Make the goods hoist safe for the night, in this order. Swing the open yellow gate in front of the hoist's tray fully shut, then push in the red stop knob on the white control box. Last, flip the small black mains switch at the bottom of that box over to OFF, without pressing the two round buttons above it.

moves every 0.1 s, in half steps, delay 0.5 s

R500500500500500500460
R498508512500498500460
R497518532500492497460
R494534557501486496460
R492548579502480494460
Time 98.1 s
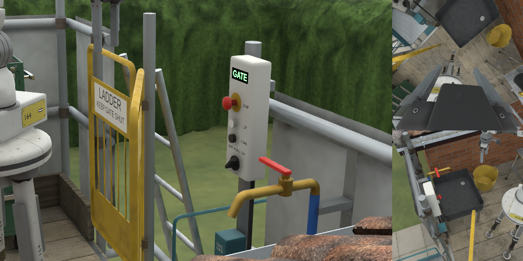C516 R453560625500600500471500404080e378480663

R492556592501478493467
R491558596501476493500
R489560598501476493500
R491560596501476493500
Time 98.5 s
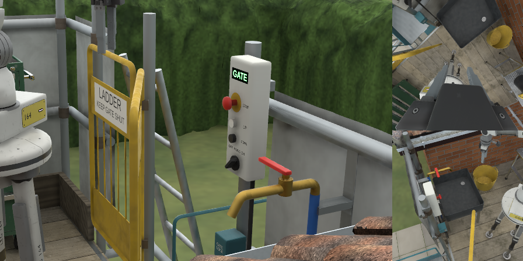C516 R453562629501600500475500403040e377480664

R489558598502476494500
R491558599502476494500
R491558596504476493500
R491560596502476491500
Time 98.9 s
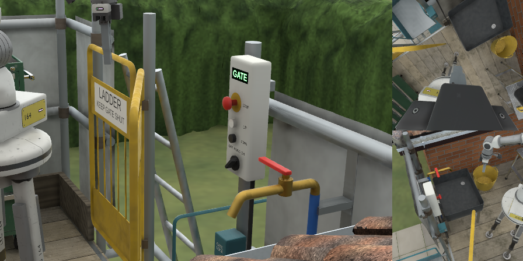C516 R451574648506600501491502400000e370480666

R489560598501476493500
R491558599502476494500
R491558596502476494500
R489558598502476491500
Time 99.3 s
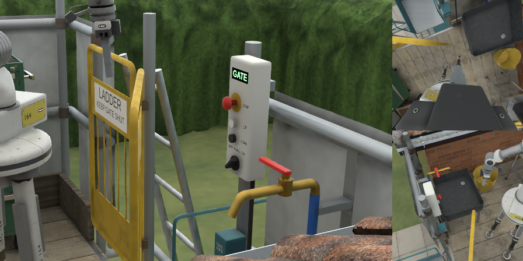C516 R449585666509600503506502400000e369480668

R490560600502476491500
R491560599504476493500
R491560596502476494500
R491558596502476494500
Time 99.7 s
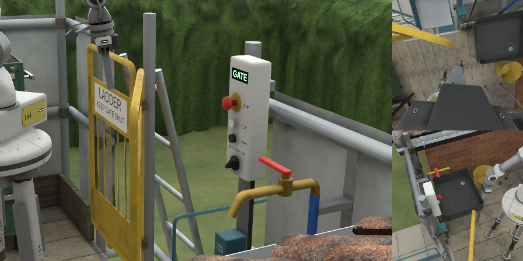C516 R447599689514599506525502403000e374480669

R505558585502478494500
R531556560501486496500
R553548533501492496500
R561534514503498497500
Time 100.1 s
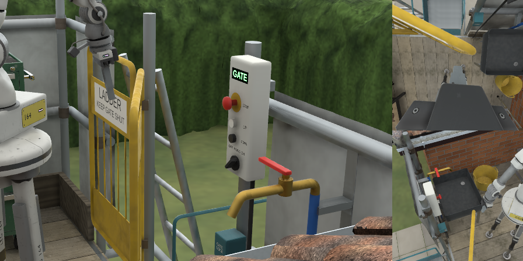C516 R445612709518598510542501409000e387481673

R569520505505502494500
R574508504506506489500
R589504506507508485500
R596504509510508482500
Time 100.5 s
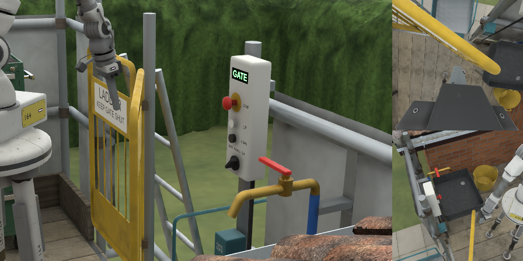C516 R448624725520597512553500416000e402487685

R605502511512508479500
R605500517512508479500
R604500521511506480500
R602500524511504480500
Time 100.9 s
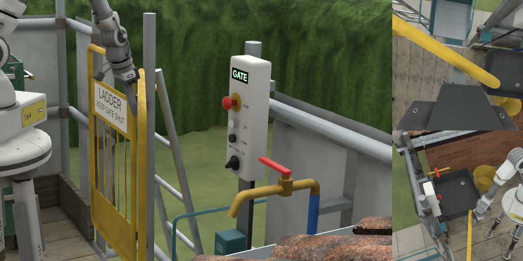C516 R463628727525596515552500415000e412493689

R601500526509504479500
R601500532511504478500
R591500534511502480500
R578500528508500484500
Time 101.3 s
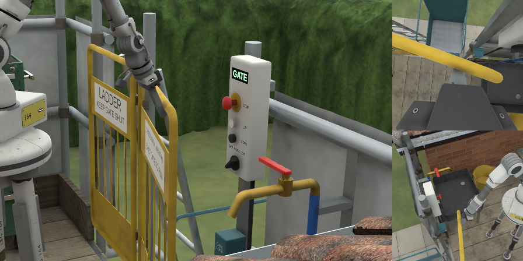C516 R484628730539590521547500412000e418498694

R562498522506500487500
R549500522505500488500
R533500517505500491500
R515500507
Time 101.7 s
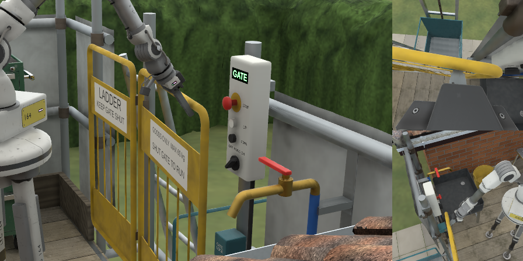C516 R505628736552581526545500411000e425506700

hold
hold
R494494479502504494500
R482486456505508488500
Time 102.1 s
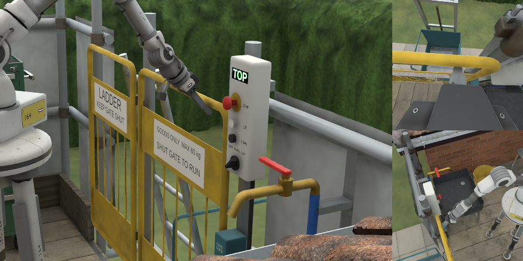C516 R517628741559575530545500411000e430513703

R469480430507510482500
R463474413509512476500
R462472401509514474500
R463470397510514472500e487490503
R475468399512512473500
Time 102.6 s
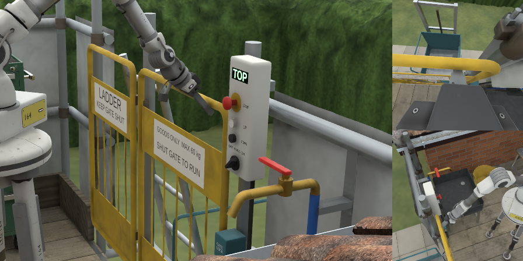C516 R518628740561573530544500410000e429513705

R487466396510510475500
R508462395509508476500
R525462401508504478500
R538462404507500479500e537512452
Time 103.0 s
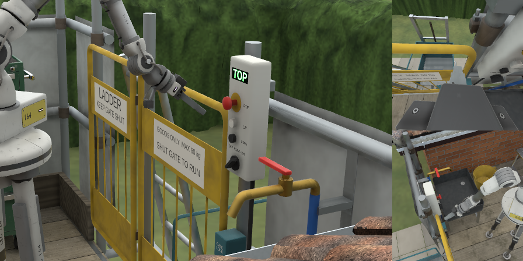C516 R511623723574561528536499407000e423509707

R543462413504498483500e534514456
R552472450503498487500
R558484486
R551496511
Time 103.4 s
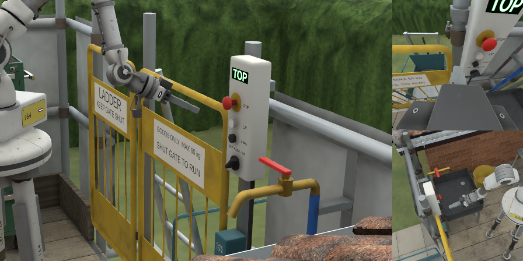C516 R508615701586544526529500404000e426508702

R538496516
R527498514
R523500513
R515502510501500498500
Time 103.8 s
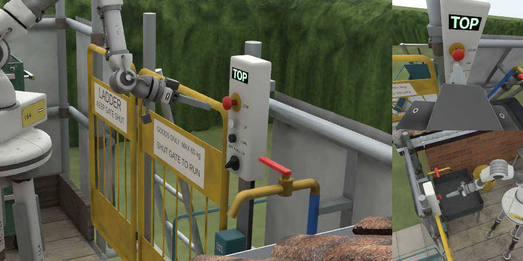C516 R517608685590532528530500405000e433511693

R509502505
hold
hold
R488508495507500501500
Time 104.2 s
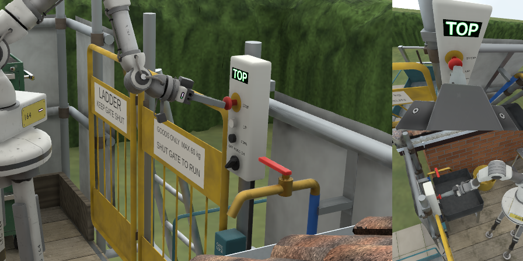C516 R525607687591532528530500405000e435512693

R472518487514500501525
R467536480524502502500
R473550483533502504500e543546473
R488564490536500504500e553564474
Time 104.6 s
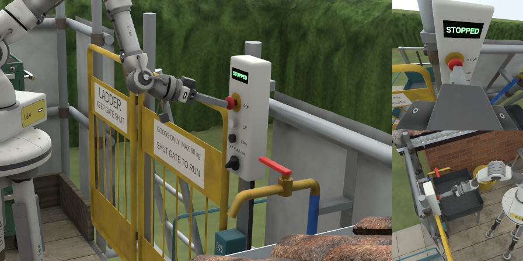C516 R527607688591531529530500405000e435513693

R497570495536500504500
R501574496537500502500
R504574495537500502500
R504572495536500504500
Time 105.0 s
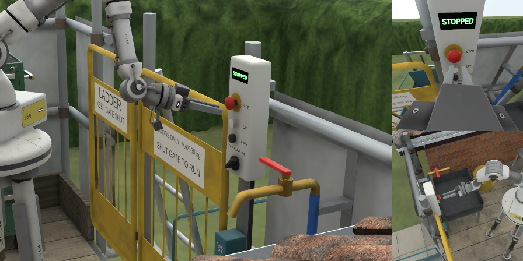C516 R522612685591528532529513405024e438516690

R504572495536502504500e535586464
R504574495536502504500e531594463
R505572497536500504500e524590465
R516560503529500503500e516576471
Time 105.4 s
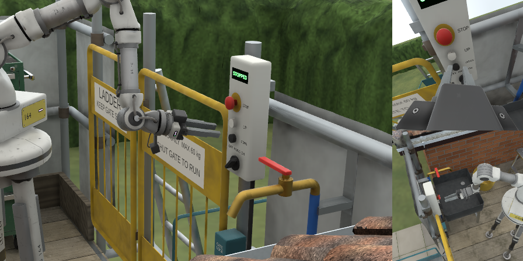C516 R521627684590520538528538412025e450531684

R530544511522500502500
R539524519512500502500
R540512517
R536502516
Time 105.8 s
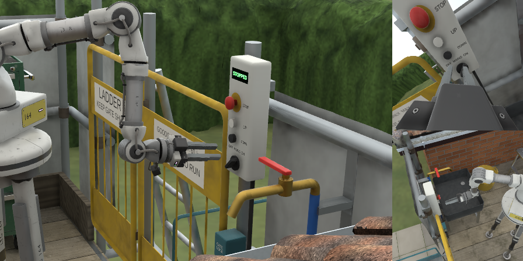C516 R522642683590512541526561425025e457549675

R527502512
R515502507
hold
hold
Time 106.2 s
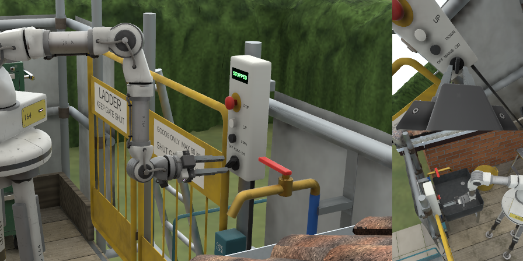C516 R529650685590507543526571434025e460562671

hold
R500500500500500500475
hold
hold
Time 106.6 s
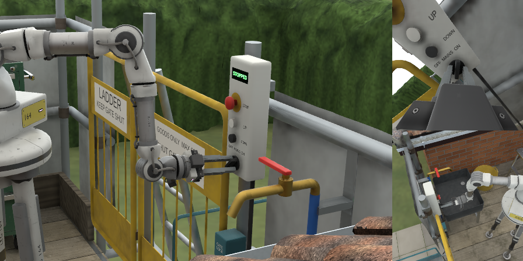C516 R533651688590508543526571434025e460563672

hold
R501502498485500496500
R501502498462500484500
R501502498436498473500
R501502498417496465500e492508569
